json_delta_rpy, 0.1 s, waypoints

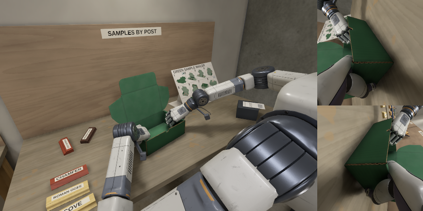R 612 19 20, 57 6 -82, -10 100 1, 5, tips 12 37 122, 21 57 123, 4 58 124, -12 59 121, -27 61 109. L 566 257 21, 56 11 -82, -20 98 0, 5, tips 13 -35 124, 20 -55 124, 4 -55 125, -13 -56 122, -28 -56 109. Base. Camera -16 465 508, 78 -45 -43, -52 -86 -5

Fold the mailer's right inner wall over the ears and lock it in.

{"right": {"position": {"x": 4.2, "y": -3.8, "z": -25.9}, "rotation": {"roll": -0.2, "pitch": -1.8, "yaw": 0.6}, "grip": 0.01, "thumb": {"thumb_x": 4.5, "thumb_y": 16.8, "thumb_z": -6.6}, "index": {"index_x": -0.2, "index_y": -4.9, "index_z": -2.2}, "middle": {"middle_x": 0.1, "middle_y": -3.4, "middle_z": -1.4}, "ring": {"ring_x": -0.7, "ring_y": -0.8, "ring_z": 0.1}, "little": {"little_x": 0.5, "little_y": -1.1, "little_z": -0.6}}, "left": {"position": {"x": 1.6, "y": 1.3, "z": -29.5}, "rotation": {"roll": 0.6, "pitch": -1.4, "yaw": -0.5}, "grip": 0.00, "thumb": {"thumb_x": 3.6, "thumb_y": -16.7, "thumb_z": -5.6}, "index": {"index_x": -0.1, "index_y": 4.4, "index_z": -1.7}, "middle": {"middle_x": 0.8, "middle_y": 2.0, "middle_z": -1.0}, "ring": {"ring_x": 0.7, "ring_y": 2.9, "ring_z": -1.0}, "little": {"little_x": 0.5, "little_y": 1.1, "little_z": -0.4}}, "base": {"forward": -0.1, "left": -0.2, "turn_left": 0.0}}
